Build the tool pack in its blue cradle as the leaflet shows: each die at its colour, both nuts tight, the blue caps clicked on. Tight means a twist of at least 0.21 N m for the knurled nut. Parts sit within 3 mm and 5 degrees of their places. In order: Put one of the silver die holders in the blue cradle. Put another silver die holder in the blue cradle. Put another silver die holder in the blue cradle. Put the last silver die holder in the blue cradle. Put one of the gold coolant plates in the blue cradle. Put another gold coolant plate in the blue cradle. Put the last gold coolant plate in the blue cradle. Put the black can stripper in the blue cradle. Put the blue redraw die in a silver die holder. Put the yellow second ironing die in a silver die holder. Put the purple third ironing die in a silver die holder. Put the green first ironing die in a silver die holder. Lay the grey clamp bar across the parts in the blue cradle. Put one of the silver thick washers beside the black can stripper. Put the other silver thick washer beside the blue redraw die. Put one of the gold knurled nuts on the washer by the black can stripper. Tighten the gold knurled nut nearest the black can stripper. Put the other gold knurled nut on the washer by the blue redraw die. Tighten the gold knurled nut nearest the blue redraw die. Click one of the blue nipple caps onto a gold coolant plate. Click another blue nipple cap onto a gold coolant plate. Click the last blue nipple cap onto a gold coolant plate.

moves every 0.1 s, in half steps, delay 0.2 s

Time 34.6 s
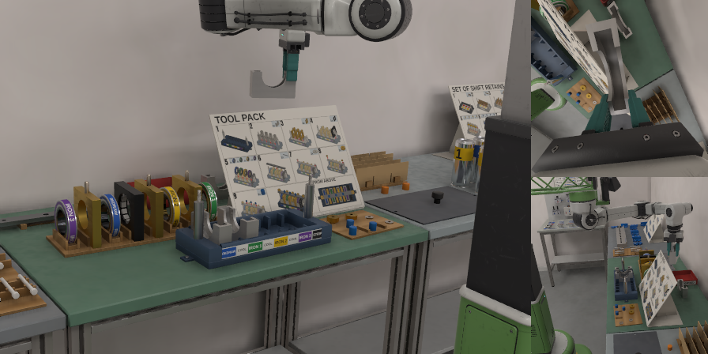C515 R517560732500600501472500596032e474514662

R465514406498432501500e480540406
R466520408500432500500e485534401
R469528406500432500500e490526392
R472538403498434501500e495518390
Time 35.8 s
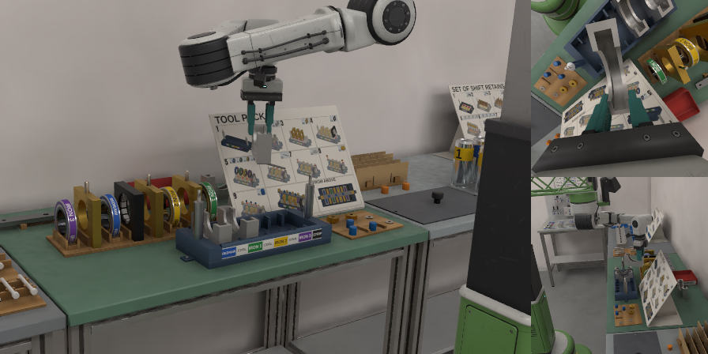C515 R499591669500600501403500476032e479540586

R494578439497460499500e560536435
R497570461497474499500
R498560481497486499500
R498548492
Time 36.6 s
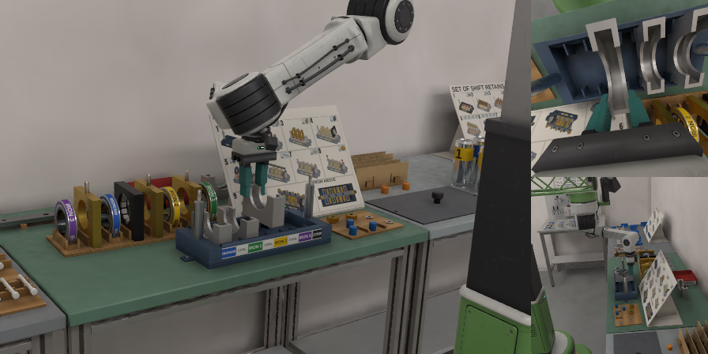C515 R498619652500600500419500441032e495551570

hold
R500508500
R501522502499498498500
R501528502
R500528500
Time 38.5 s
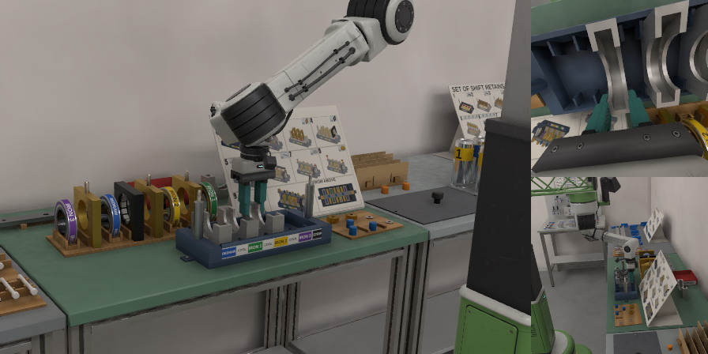C515 R497629652500600500419500441032e497556571

hold
R500500500500500500510
R500500500500500500505
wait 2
R500492500
R500470500
R498444505500504500509
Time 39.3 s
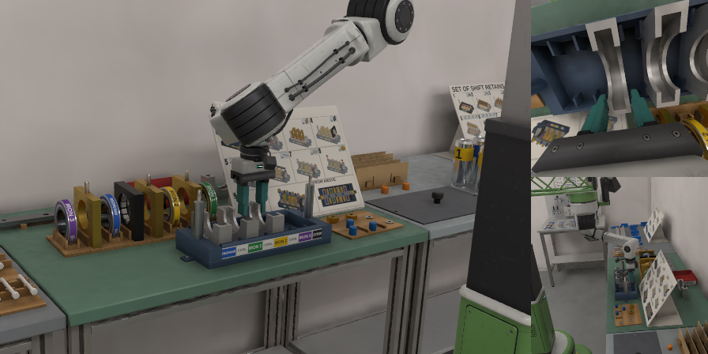C515 R497629652500600500419500441037e497556571

R491418519500512500500
R486402535500522500500
R476400553500532500500
R470404565500540500500
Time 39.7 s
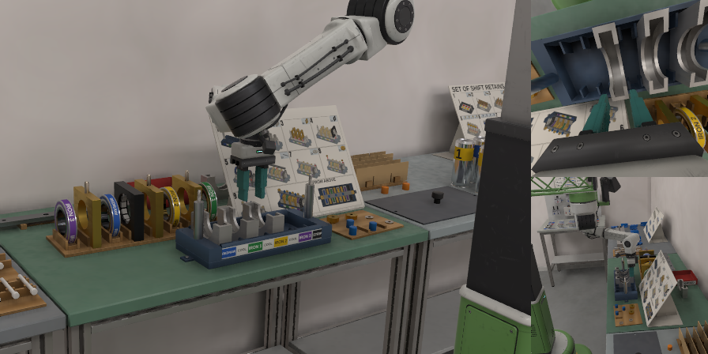C515 R496615655500600500416500446037e490549574

R468408572500544500500
R467408575500544500500
R465410576500546500500e448432582
R466410578500546500500
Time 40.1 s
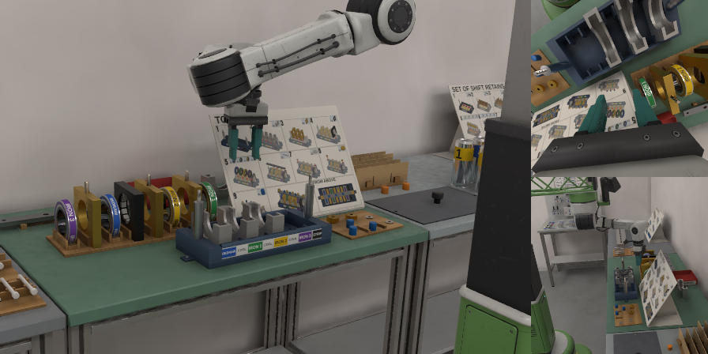C515 R490594669500600500404500473046e477537589

R466412578500546500500
R464418583500548500500e473452583
R461430591500554500500e480472595
R460446598500558500500e488492603
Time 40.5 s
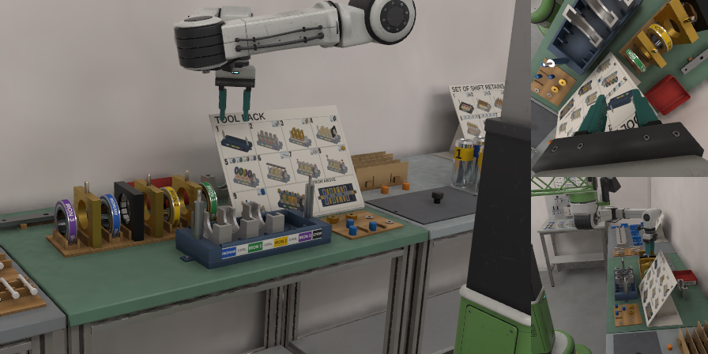C515 R482575686500600500400500507046e468524607

R459468605501562502500e494490606
R458486608501564502500e502496607
R459502605501562502500e506490599
R464522594501554502500e509486582
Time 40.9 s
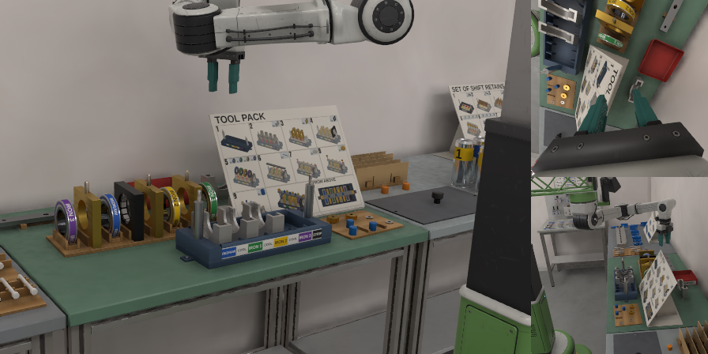C515 R473565708500600499413501550046e467522630

R472552568501540502500e511504561
R480580542501526502500e511532539
R490604520501512502500e510550513
R496620506501504502500
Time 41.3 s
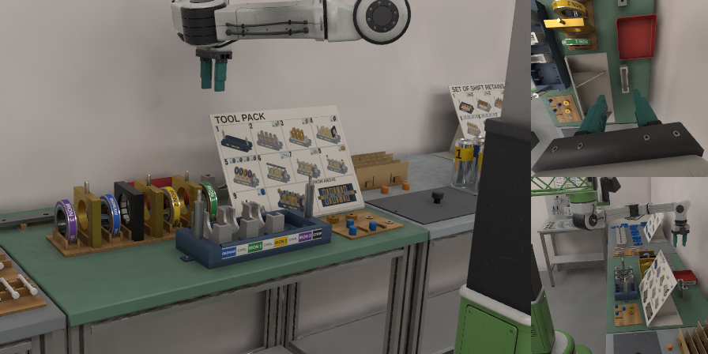C515 R466572726501600499436501577046e469523645

R499626498
R501622497
R501616497
R499604498
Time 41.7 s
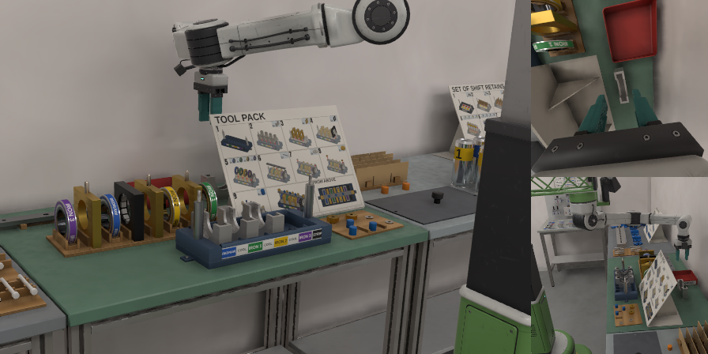C515 R465597727500600499439501579046e472537646

R499580498
R502554499
R502526499
R500508500
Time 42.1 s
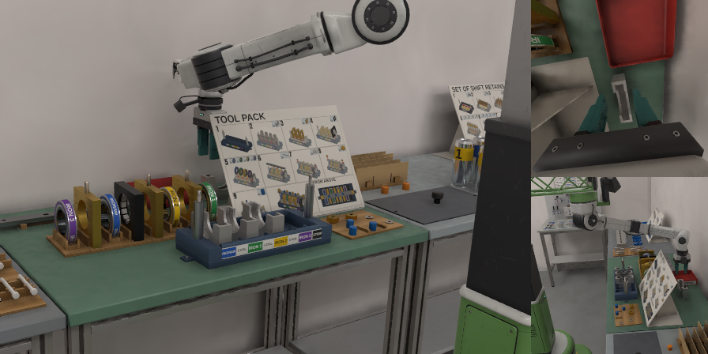C515 R465616727500600499439501579046e475545646

hold
hold
R499522498
R499546498
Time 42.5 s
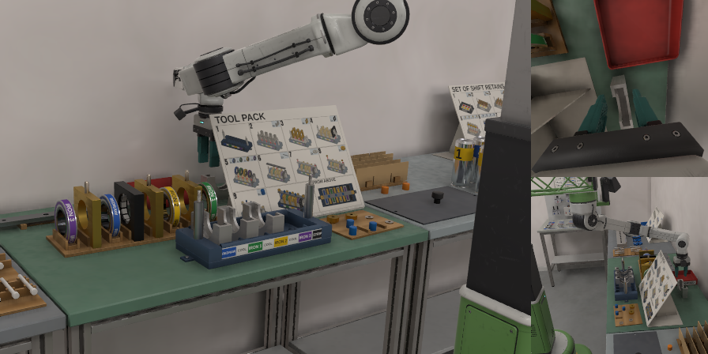C515 R465620727500600499439500579046e476547647

R502554499
R502546499500500500460
R502536499500500500460
R500524500501500502460
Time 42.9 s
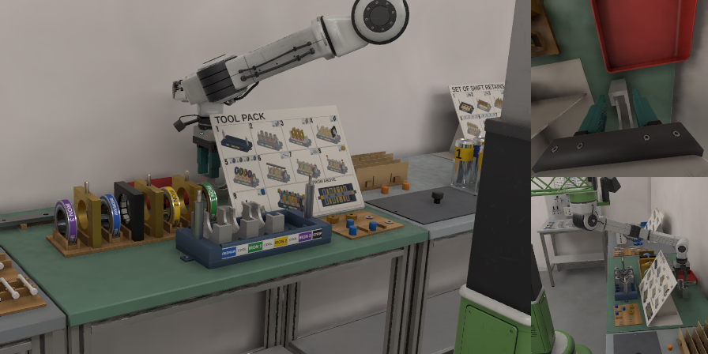C515 R465629727500600499439500579046e478551648

R500512500
R500504500502500499462
hold
hold
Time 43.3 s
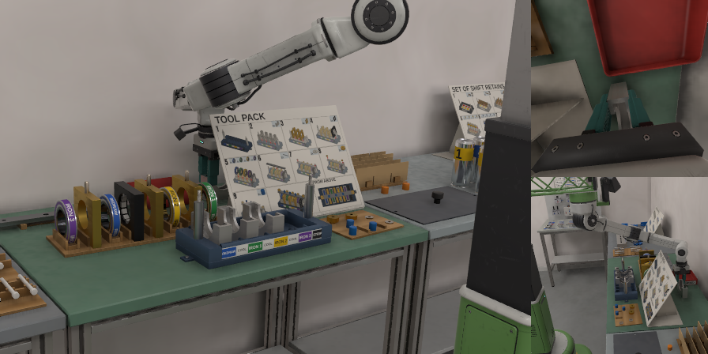C515 R465633727500600500439500579032e480553648

R502500499500500500500
hold
hold
R500470500
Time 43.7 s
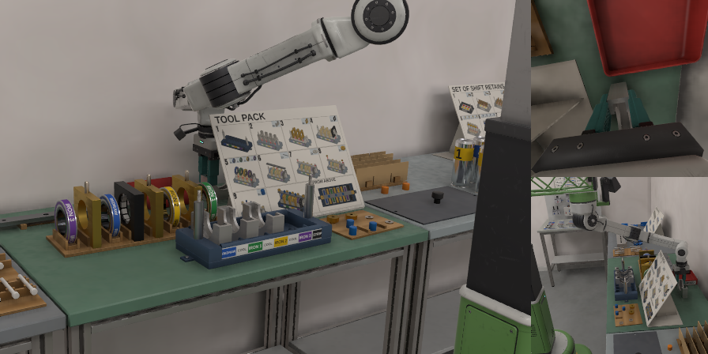C515 R465633727499600500439500579032e480553648

R500438500e481468491
R498404501e474452486
R501384502e474446486
R501374502e475442489
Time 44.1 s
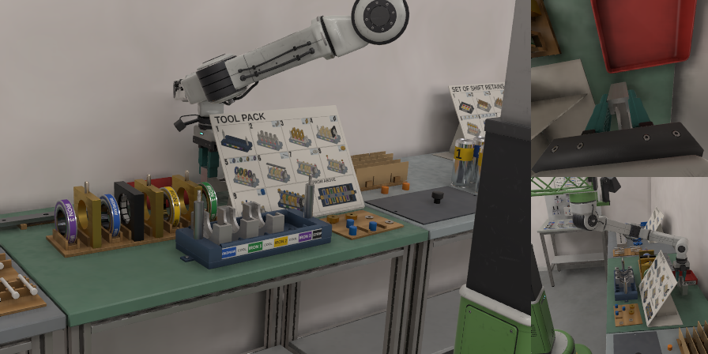C515 R465622727499600499439500579032e476548647

R500372500e477440493
R500372500e480440496
R500372500e483438497
R500372500e486436502
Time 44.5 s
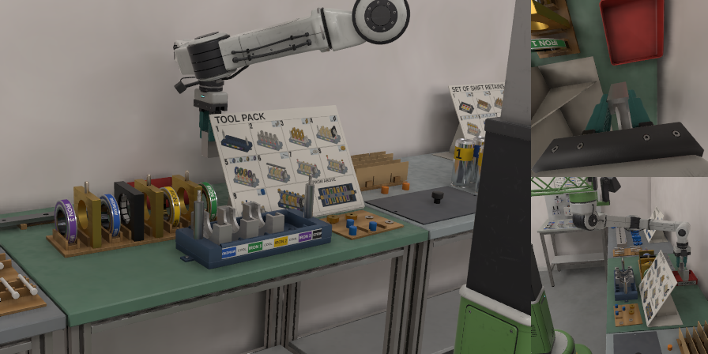C515 R465599727499600500439500579032e473538645

R500374500500500500500e489438505
R505380496500504500500e491438500
R509388487500510500500
R524414467502522499500e492474473
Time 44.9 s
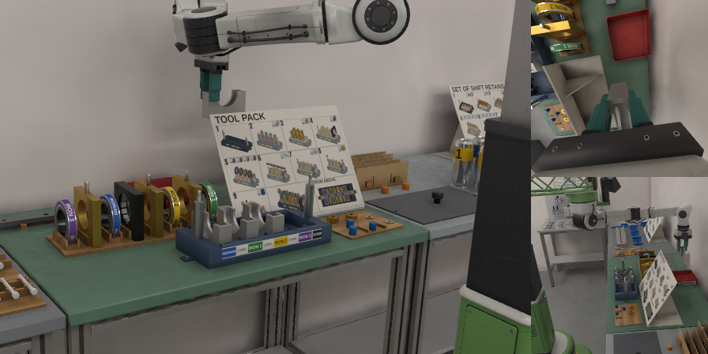C515 R465572727499600499440500580032e469525645

R541444446502538499500e492506460
R552472427499552498500e493528442
R561492414499562498500e492518426
R565512408499564498500e493510415
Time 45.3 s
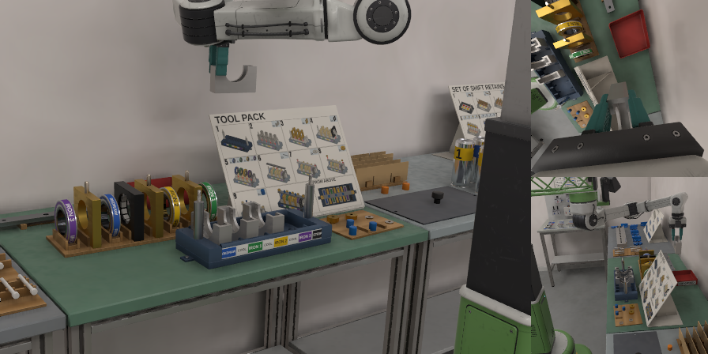C515 R473556716499600500464500593032e467520637

R567528407499564498500e498510415
R565548412499562498500e502514415
R561566418501560497500e507510415
R555578424500554496500e511512424
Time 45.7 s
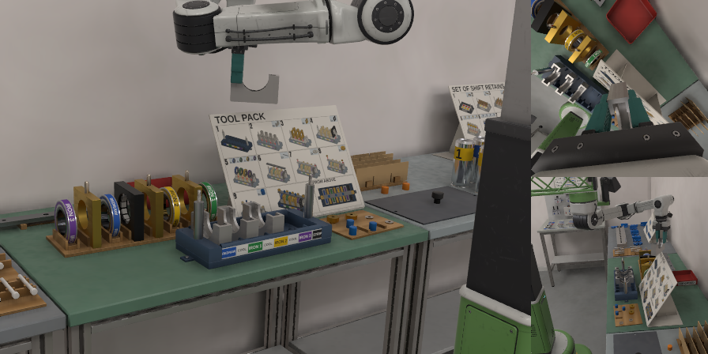C515 R487562696498600500511500599032e467522619

R552586427498550496500e515530433
R552588432498550496500
R552588432499550498500
R549586431499548498500
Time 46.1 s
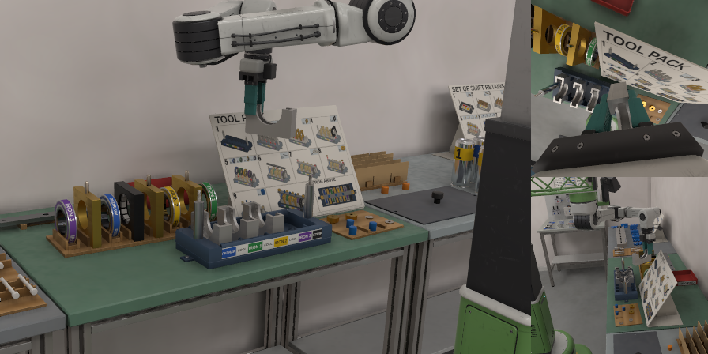C515 R497578682499600500544500590032e469525606

R548586433499546498500
R541582446498538496500
R532576459496528497500
R520570473497518499500
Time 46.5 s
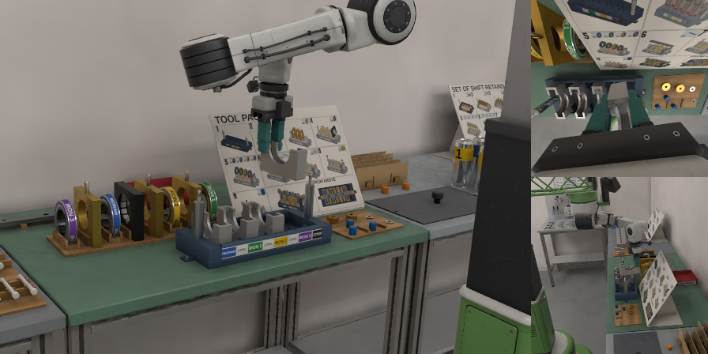C515 R508598668499600501573500569032e475536593

R512564483499512498500e521534484
R506558493e521540488
R503548496
R502526499
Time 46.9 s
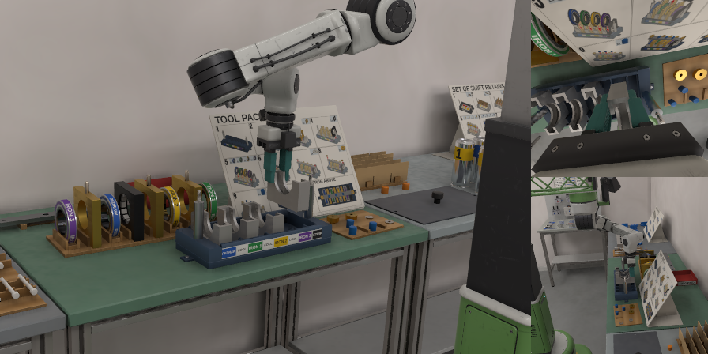C515 R512615663500600501581500559032e481545586

hold
hold
hold
hold
R498508501
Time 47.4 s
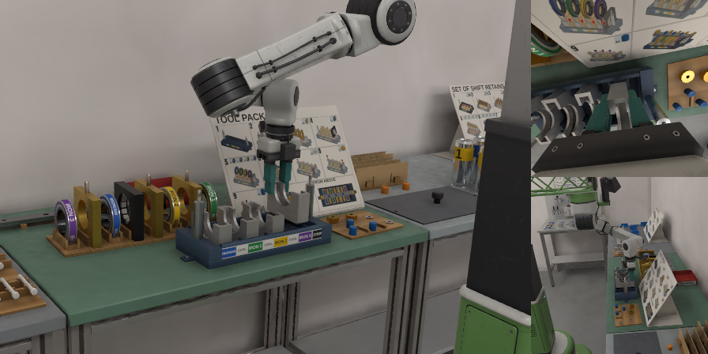C515 R512619662500600501581500559032e482547586

R497520504497500499500
R499526503
R500526500
R498524501
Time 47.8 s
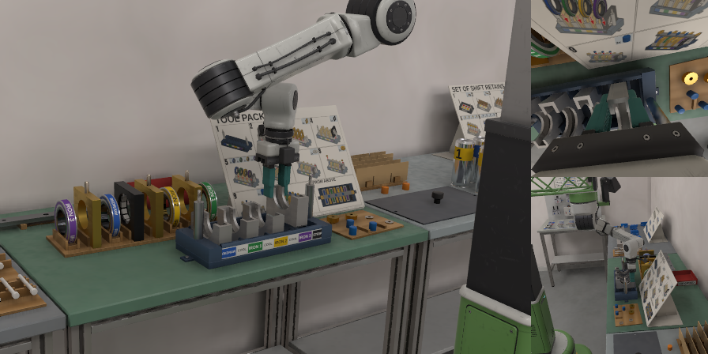C515 R511623663500600500581500559032e482548587

R499522503
R499518503
R499514503
hold
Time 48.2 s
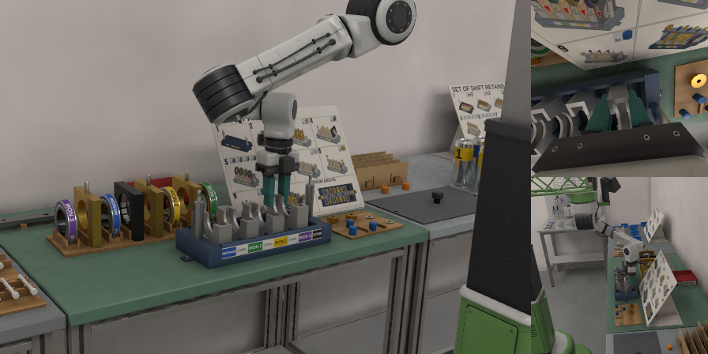C515 R511628663500600499581500559032e483550588

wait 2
R499498503
R499500503
R499502503
R499504503
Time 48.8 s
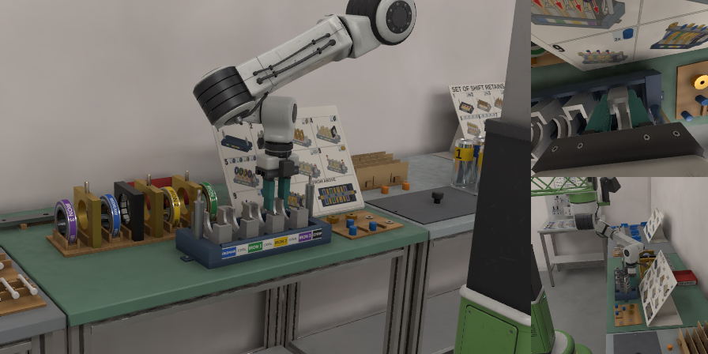C515 R511629663500600499581500559032e483551588

R500498500500500500500
hold
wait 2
R499498503
hold
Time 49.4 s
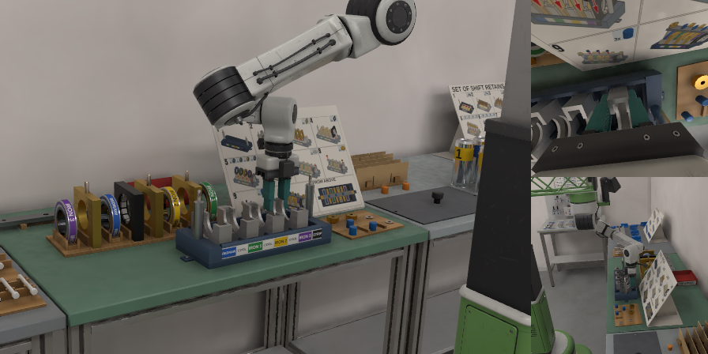C515 R511629663500600499581500559032e483551588

R499500503503500501510
R499500503503500501505
hold
hold
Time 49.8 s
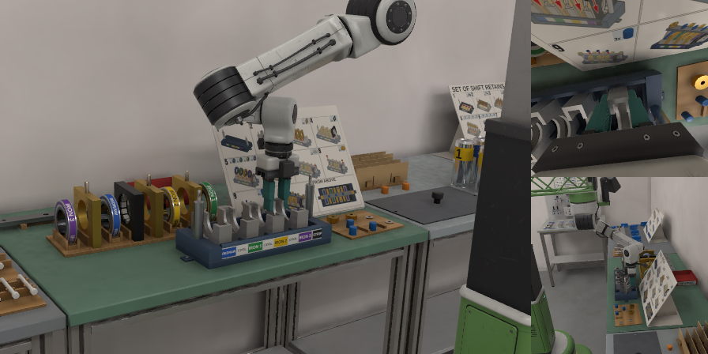C515 R511629663500600500581500559032e483551587

hold
hold
R500490500
R500466500
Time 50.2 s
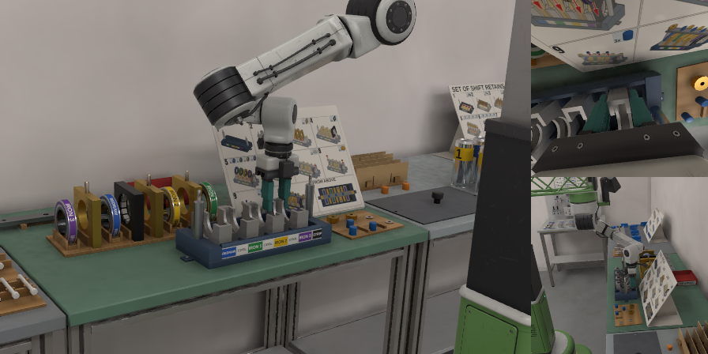C515 R511629663500600500581500559037e483551588

R499438498
R500414500
R500400500e482458500
R500398500e483456501
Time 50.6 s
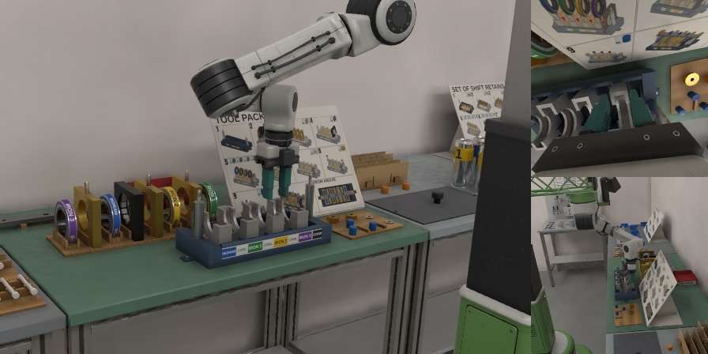C515 R511617663500600500581500559037e480545587

R501406497e485456505
R500426500
R500450500
R500476500
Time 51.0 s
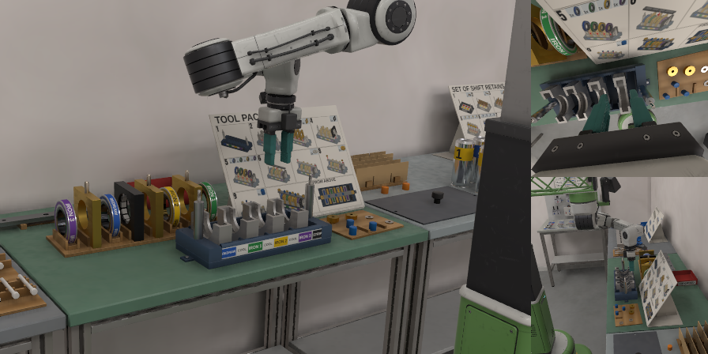C515 R511598663500600500581500559037e477536588

R500492500
hold
hold
hold
B500503500
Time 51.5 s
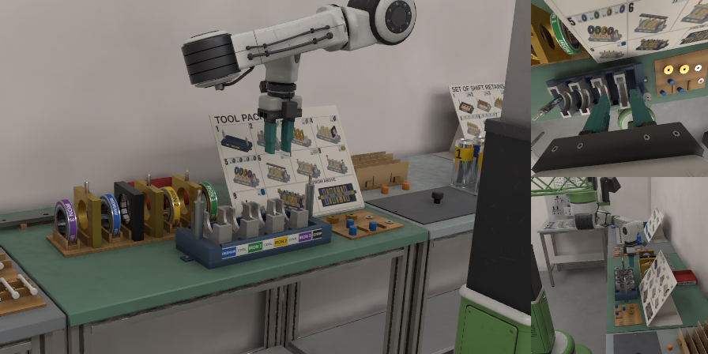C515 R511594663500600500581500559037e476534588

B499508500
B499513500
B499518500
B498523500
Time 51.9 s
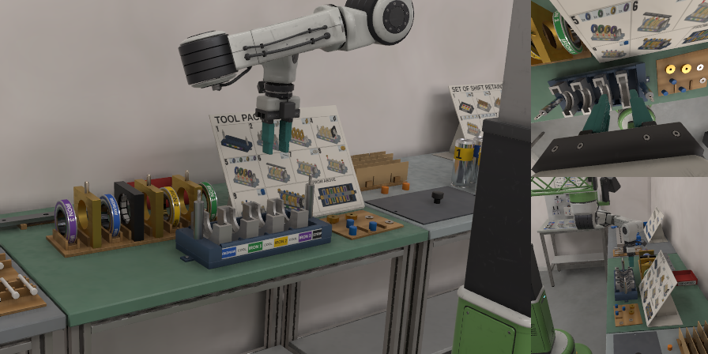C515 R509594661500600500581500559037e474534586

B497527500
B497531500
B497536500
B497539500
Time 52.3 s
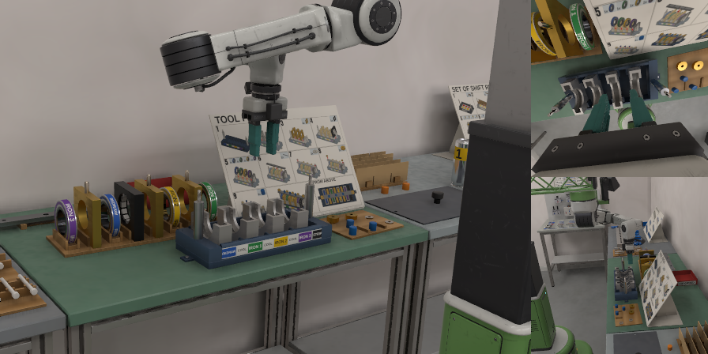C515 R500594653500600500581500559037e465534578

B497542500
B496545500
B496547500
B496549500
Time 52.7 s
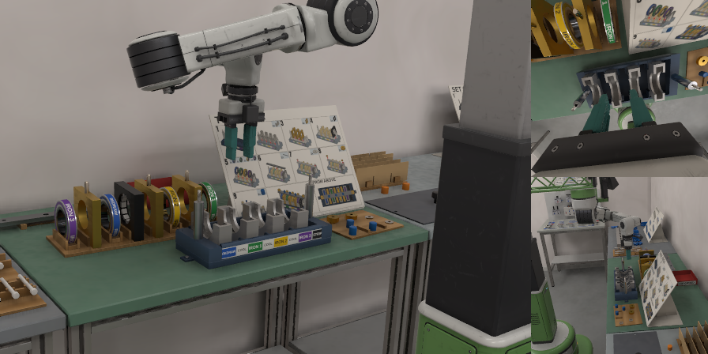C515 R485594641500600500581500559037e450534566

B496550500
B496551500
B495552500
B495551500
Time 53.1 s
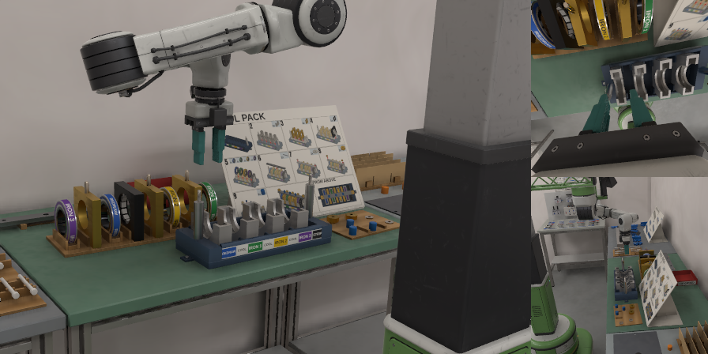C515 R468594626500600500581500559037e433534551

B496550501
B496549501
R500500500 B496548500
B496546500
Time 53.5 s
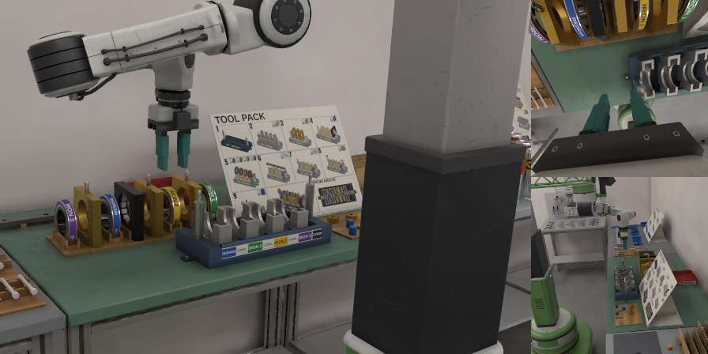C515 R451594611500600500581500559037e416534536

B496543500
B497539500
B497536500
B497533500
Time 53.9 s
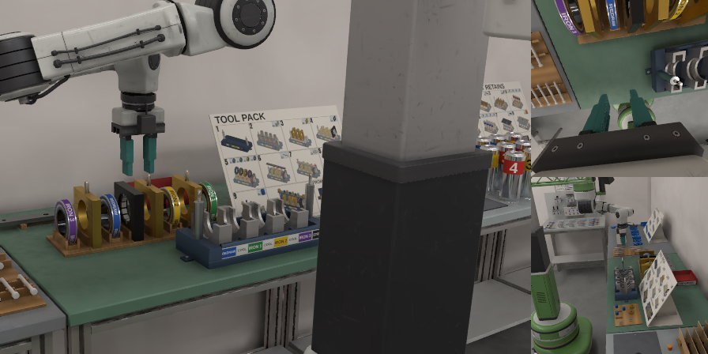C515 R436594598500600500581500559037e402534523

B498528500
B498523500
B498519500
B499515500
